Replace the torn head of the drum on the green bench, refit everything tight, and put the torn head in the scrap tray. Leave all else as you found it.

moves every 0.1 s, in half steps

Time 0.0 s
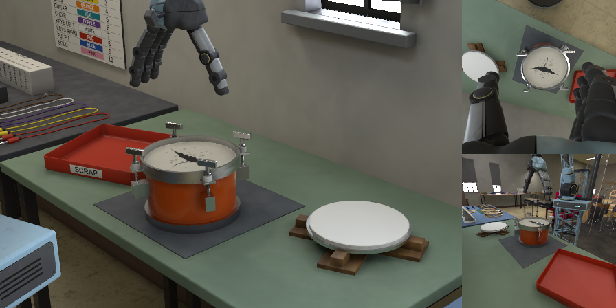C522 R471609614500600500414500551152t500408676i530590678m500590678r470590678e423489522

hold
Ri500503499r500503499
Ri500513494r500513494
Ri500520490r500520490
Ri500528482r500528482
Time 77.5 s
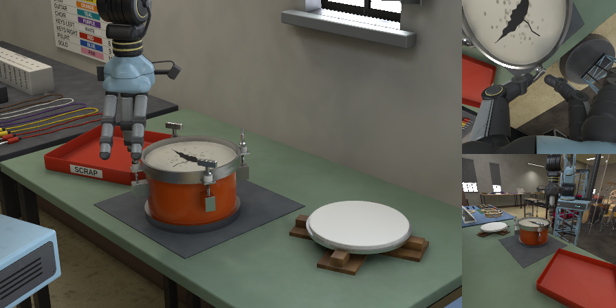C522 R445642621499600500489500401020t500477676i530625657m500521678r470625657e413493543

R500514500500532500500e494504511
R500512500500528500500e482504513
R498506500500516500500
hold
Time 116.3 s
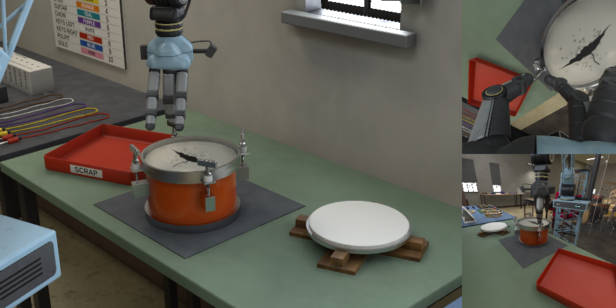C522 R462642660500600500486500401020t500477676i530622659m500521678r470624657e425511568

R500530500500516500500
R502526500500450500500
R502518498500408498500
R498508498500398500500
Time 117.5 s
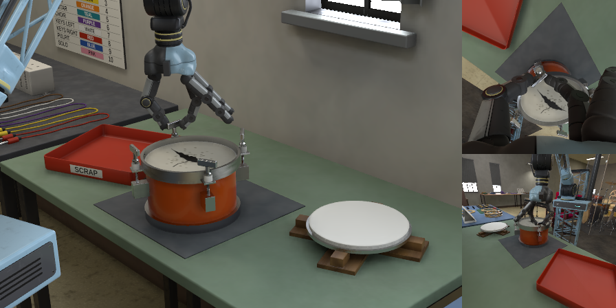C522 R463646660501600500600499504020t500477676i530622659m500521678r470624657e441515564

R500500498500400500500
R502500498498398500500
R500500500498398500500
R500500500500400502500e546518485
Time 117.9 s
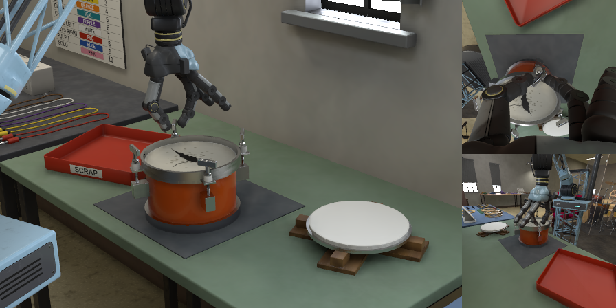C522 R462646660501600500573500568020t500477676i530622659m500521678r470624657e449518561

R502500500500400502500
R502492498
R500480500500510500500
R501470494500560500500
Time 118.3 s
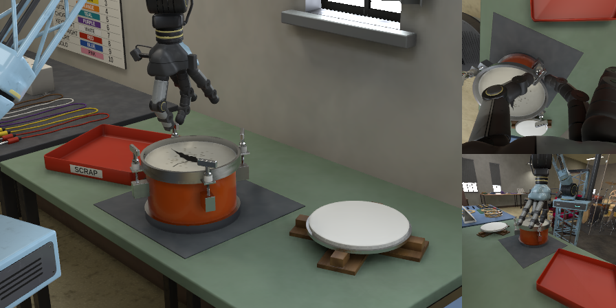C522 R463644660500600500556500583020t500477676i530622659m500521678r470624657e454519559

R507466480500568500500e471470485
R515472461500572500500e475464472
R524480441500588500500e469458463
R527488426500602500500e463454462
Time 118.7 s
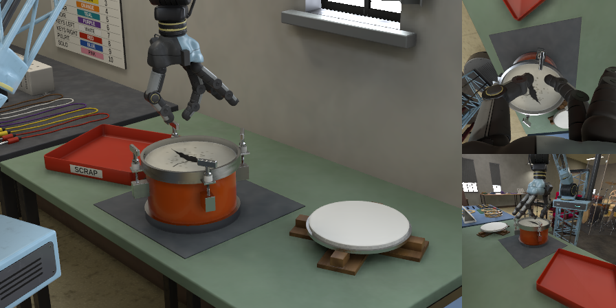C522 R466639651500600500591500540020t500477676i530622659m500521678r470624657e447512554

R530496419500606500500
R532500419500608500500
R532502419500608500500
R530502419500608500500
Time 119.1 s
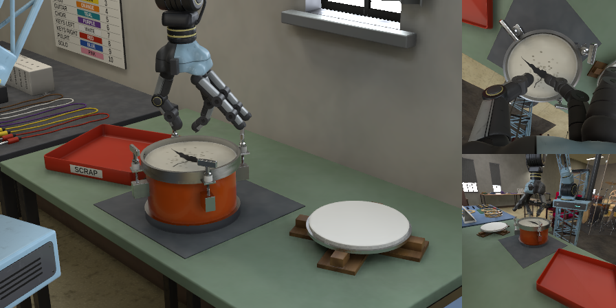C522 R472639634500600501594500467020t500477676i530622659m500521678r470624657e439503547

R530502419498608500500e470474471
R532502419498608500500
R532504419500608500500
R532502419500608500500
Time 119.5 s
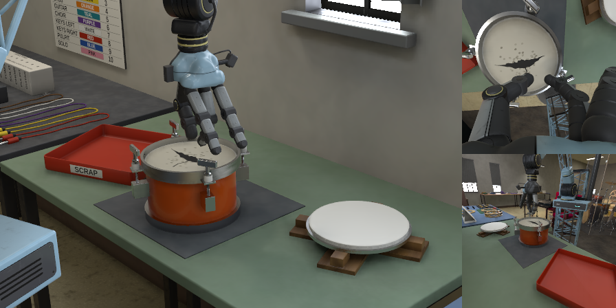C522 R478640620500600501554500416020t500477676i530622659m500521678r470624657e433498541

R530502419498608500500
R529502427498596500500
R522502441498576500500
R513502463500550500500
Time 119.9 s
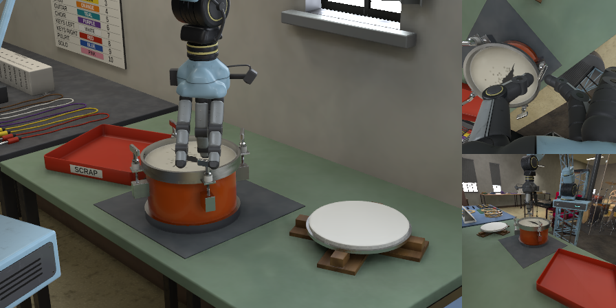C522 R483640605500600500485500401020t500478676i530622659m500521678r470624657e428495537

R507502482
hold
R500498500498500498500
hold
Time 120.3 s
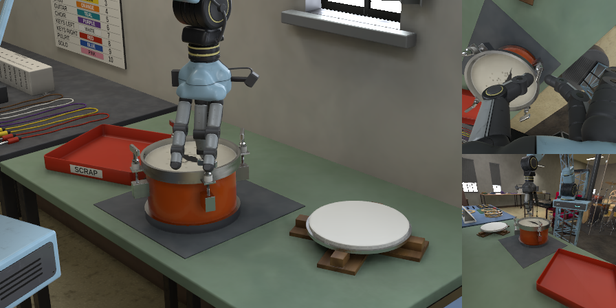C522 R484640603500600500480500402020t500478676i530622659m500521678r470624657e427495537

hold
R498516502500492500500
R498530502500480500500e524510508
R498536502500450500500
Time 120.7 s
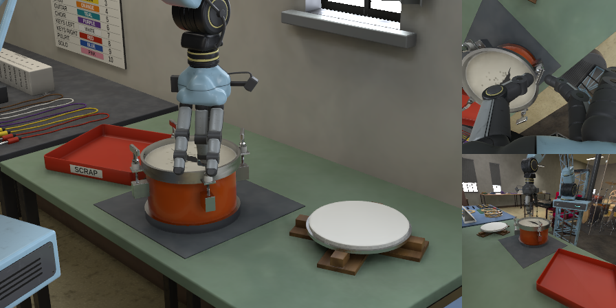C522 R483644604500600500489500401020t500478676i530622659m500521678r470624657e429495538

R500530500500420500500
R498520500500402500500
R498510500500400500500
R500502500500400500500
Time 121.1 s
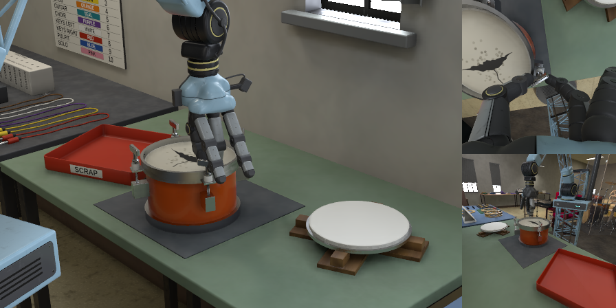C522 R483647604500600500552500415022t500477676i530622659m500522678r470624657e435497537

R502498500500398500500e532504474
R502500500500396500500
R502500500500396502500
R500500500500396502500m500498499
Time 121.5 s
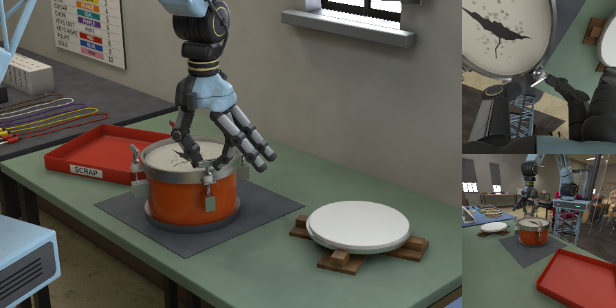C522 R483647604500600500595500470022t500476676i530622659m500522678r470624657e440498532

R500500500500394500500t500501499m500498499
R500500500500394500500e532508474
R500500500500396500500m500498499
R502500500500398500500t500502499
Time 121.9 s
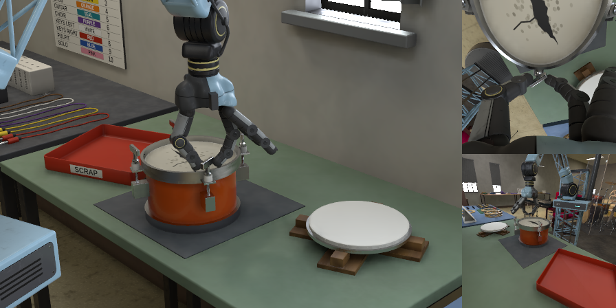C522 R483647604500600500594500533021t500476676i530622659m500521678r470624657e446499527

R502498498500396500500m500498500
R502500498500396500500i500503498e540512472
R502500498500396500500t500505498i500501499m500494498r500497502
R502498500498406500500t500508497i500496503m500490496r500493506
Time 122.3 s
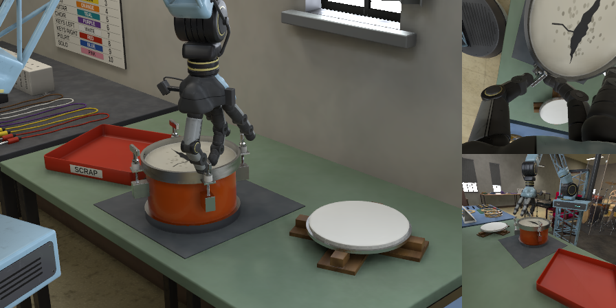C522 R483647604500600500541500591017t500477675i530623658m500518677r470623658e453501522

R502488500500470500500t500506498i500493506m500492497r500493506
R500476502500546500500t500504499i500492506m500497499r500492506
R500466500500596500500t500502500i500492506m500501501r500492506e455478508
R498464502500608500500i500492506r500492506
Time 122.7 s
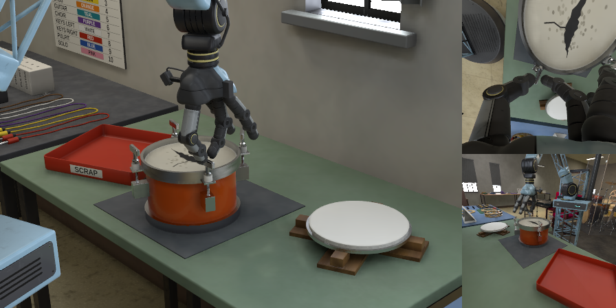C522 R483642604500600500567500574009t500481674i530614666m500514676r470613666e450499522

R500476498500608502500t500496502i500510492m500507503r500510492
R500488500500604500500
R500498500500602500500t500497501i500510491
R500500502500602500500i500504496e475494519
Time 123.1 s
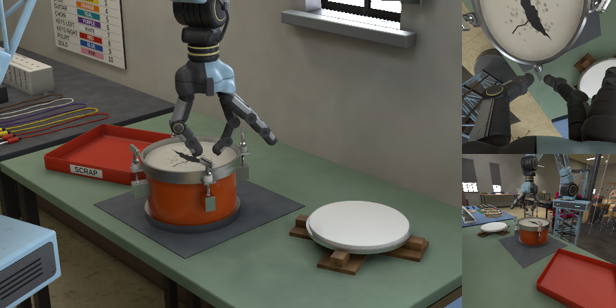C522 R483640604500600500599500511018t500478676i530623658m500520678r470623658e442496525

R500500500500602500500i500502498m500501500
R500498500500600500500
R500500500500598500500
R498500500500596500500
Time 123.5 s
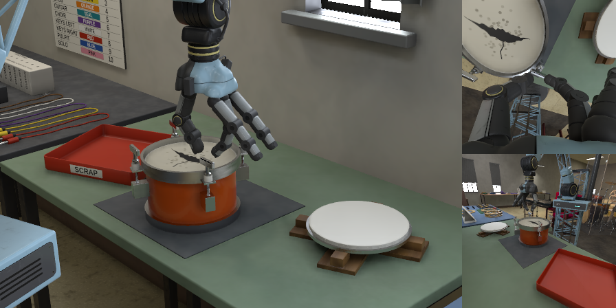C522 R483640604499600500588500452019t500478676i530625656m500520678r470624657e437496529

R500500500500596500500
R500500500500598498500e481496516
R500500500500598498500
R500500500500598500500
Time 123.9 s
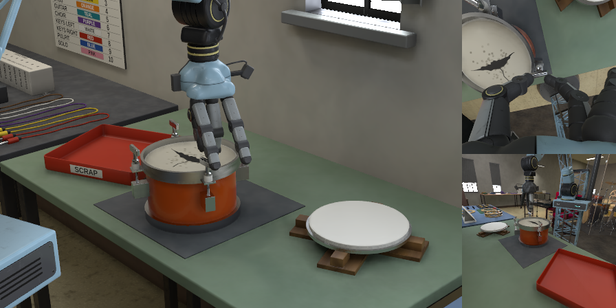C522 R483640604500600500530500404019t500478676i530625657m500520678r470624657e433495533

R500500500500596500500
R500500500500594500500
R500510500500584500500
R500520500500574500500
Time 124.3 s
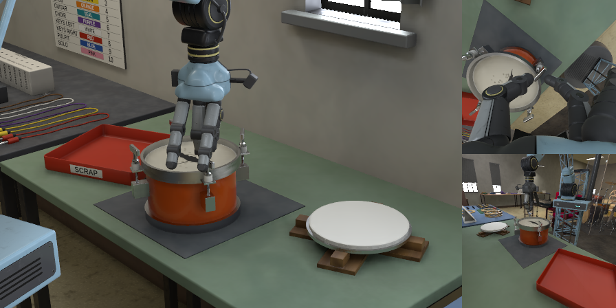C522 R483641604500600500468500405019t500478676i530625657m500520678r470624657e429495537

R500526500500564500500
R500526500500520500500
R500526500500456500500
R500520498500412500500
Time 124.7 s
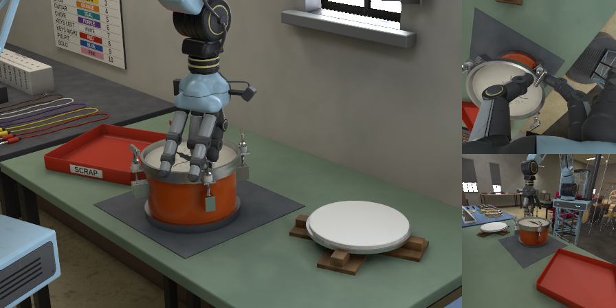C522 R483647604500600500469500405019t500478676i530625657m500520678r470624657e430496540

R500508498500396500500
R500500500500396498500e528502476
R502500502500396500500
R502500500500396500500
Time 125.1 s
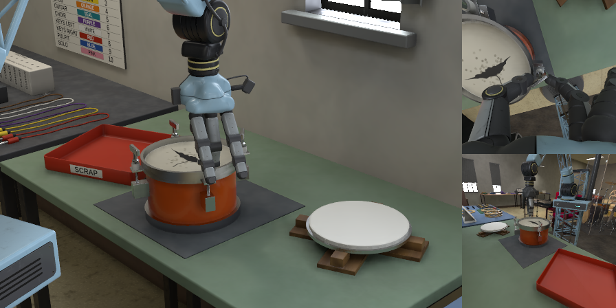C522 R483647604500600500540500408021t500477676i530625657m500522679r470624657e435497536

R500500500500396500500
R500500500500396500500
R500500500500398500500m500498499
R500500500500398500500e532506474
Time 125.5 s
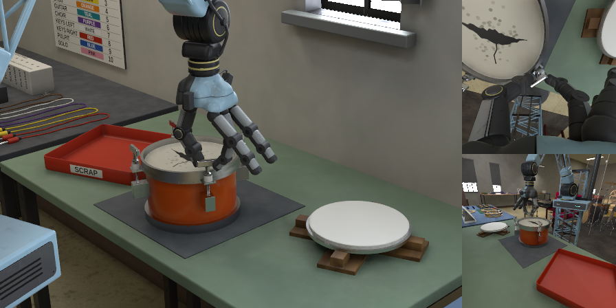C522 R483647604500600500590500457021t500477676i530625657m500521678r470624657e440498532

R500500500500396500500
R502500500500396502500
R500500500500396502500m500498499
R500500498500396500500
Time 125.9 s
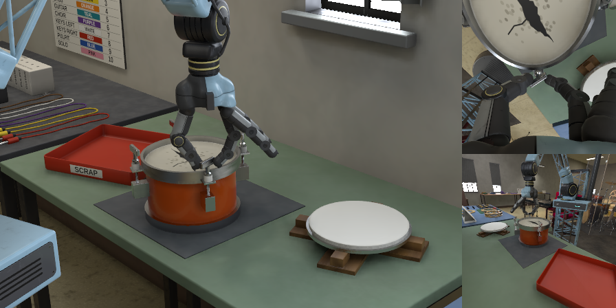C522 R483647604500600500596500528021t500476676i530625657m500521678r470624657e446499527

R500500498500396500500e536510473
R502500498500398500500
R502500498500398500500
R502500500500398500500m500500501e540516472
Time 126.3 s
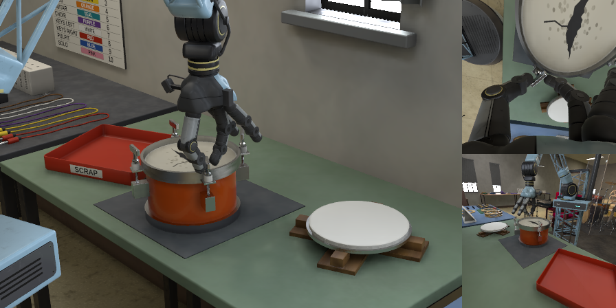C522 R483647604500600500554500584020t500476676i530625657m500520677r470624657e453501522

R500496500500416500500t500502500
R502486500500486500500t500502499
R500474500500558500500
R498464502500600500500
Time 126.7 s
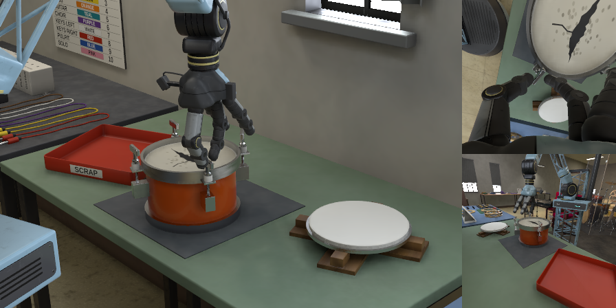C522 R483644604500600500555500584019t500478676i530625657m500520678r470624657e453501520

R500466500500608500500t500501500e452478513
R502478500500608500500t500500501
R500492500500604500500
R498498502500602500500t500499500
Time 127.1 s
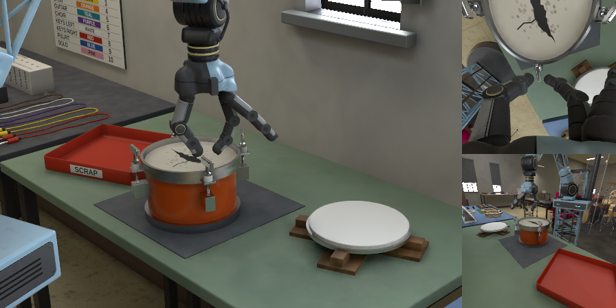C522 R483640604500600500597500525019t500478676i530625657m500520678r470624657e444497523

R500500500500602500500
R500500500500602500500
R500500500500600500500e479496516
R500498500500598500500
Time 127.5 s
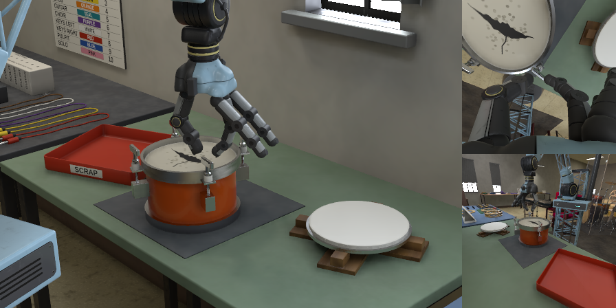C522 R483640604500600500593500464020t500477676i530625657m500520678r470624657e439496528

R500498498500596500500
R500500500500596500500
R498502502500596500500
R500500500500598500500
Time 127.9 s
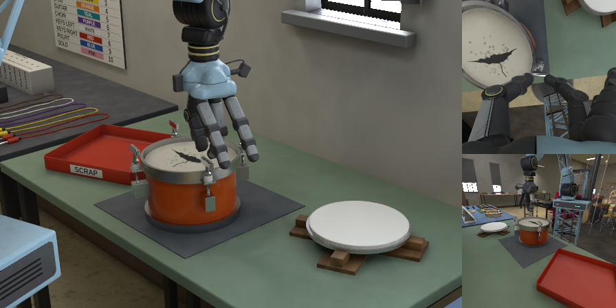C522 R483640604499600500550500413020t500477676i530625657m500520678r470624657e434495531

R500500500500598498500e480498514
R500500500500598498500
R500502500500588500500
R500506500500568500500
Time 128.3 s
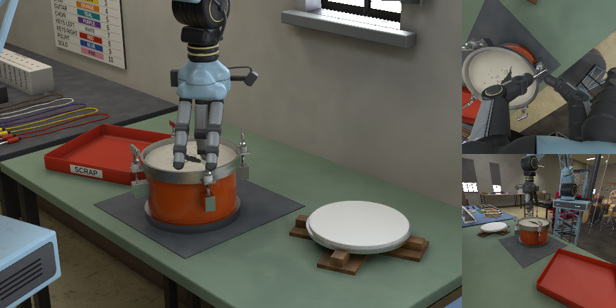C522 R483640604500600500486500401020t500477676i530625657m500520678r470624657e430495534

R500512500500548500500
R502514500500538500500
R500514500500538500500
R500514498500538500500
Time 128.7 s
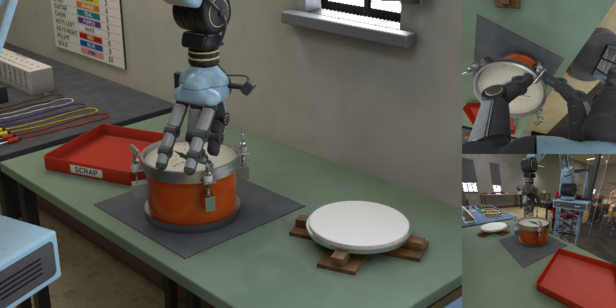C522 R483643604500600500453500412020t500477676i530625657m500520678r470624657e429495537

R498512500500530500500e488504523
hold
hold
hold
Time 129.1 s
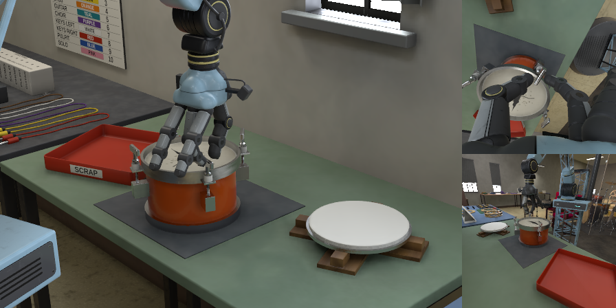C522 R483644604500600500444500417020t500477676i530625657m500520678r470624657e428496540

R500500498500500500500
R500502500500494500500
R500510500500462500500
R500520500500424500500
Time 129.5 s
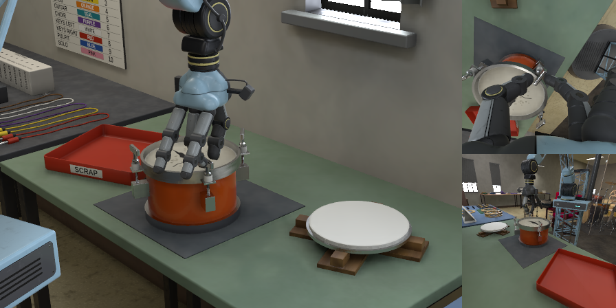C522 R483645604500600500458500409020t500477676i530625657m500520678r470624657e428496540

R500518500500402500500
R500506500500398500500
R502498500500396500500e528502476
R502500500500396500500m500499499
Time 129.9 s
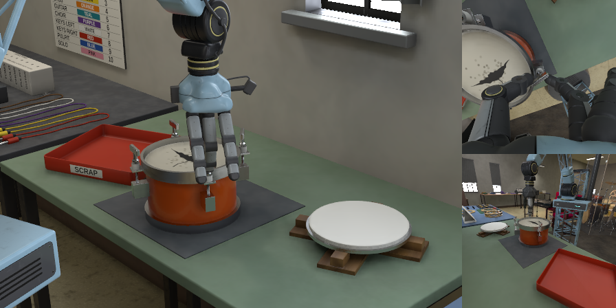C522 R483647604500600500528500404021t500477676i530625657m500521679r470624657e434497537

R502500500500396500500
R500500500500396500500
R500500500500396500500e530504476
R500500500500398500500m500498499
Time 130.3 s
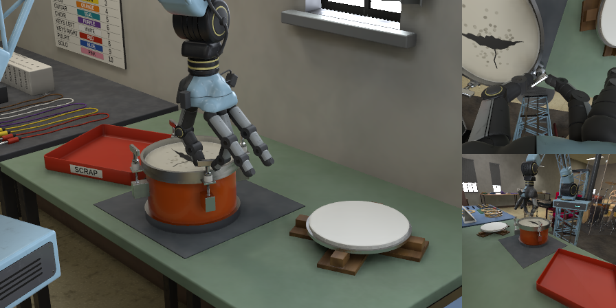C522 R483647604500600500585500447021t500477676i530625657m500522678r470624657e439498533

R502500500500398500500
R500500500500396500500t500501500
R500500500500396500500e536508473
R502500498500396502500
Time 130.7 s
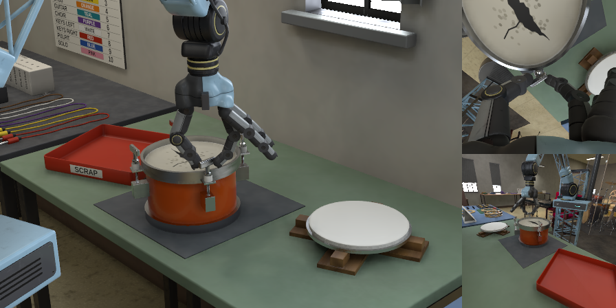C522 R483647604500600500600500507021t500476676i530625657m500521678r470624657e445499528

R502500498500398502500t500502500m500498500
R500500500500398500500
R500500500500396500500m500500501
R502500500500396500500m500501500e539516470
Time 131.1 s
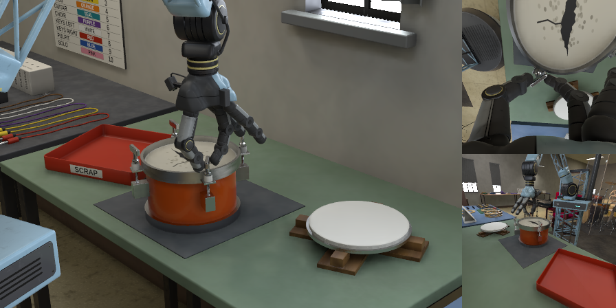C522 R483647604500600500563500577020t500476676i530625657m500520678r470624657e451501523

R502500500500396500500
R502494498500434500500t500503499
R502482498500510500500
R502472500500578500500
